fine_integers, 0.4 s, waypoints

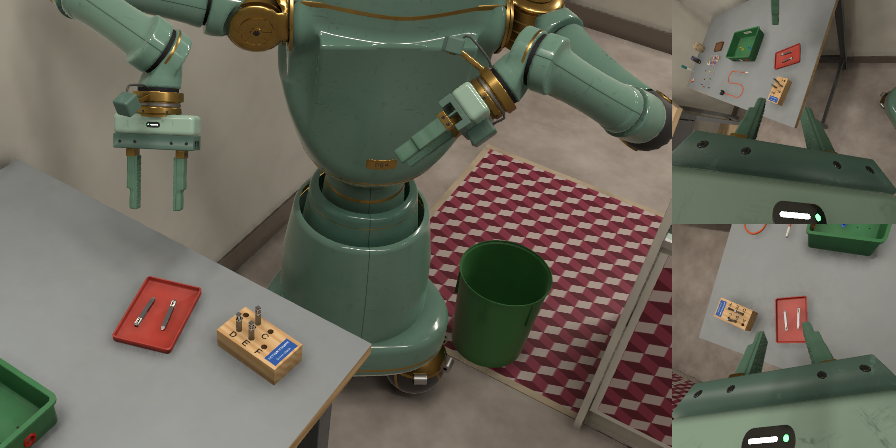R 514 -385 180, 56 -4 -83, -15 -99 -6, 50. L 525 -38 270, 16 -77 -62, -69 36 -63, 50. Camera 1411 -257 934, -74 11 -66, 9 99 6
51400,-38534,18049,-29800,2569,-9244,5002,52477,-3765,26980,10931,-24323,12636,5042

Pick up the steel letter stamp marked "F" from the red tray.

53468,-37852,16684,-30644,3760,-8538,5002,53302,-6478,27596,10380,-25675,12595,5042
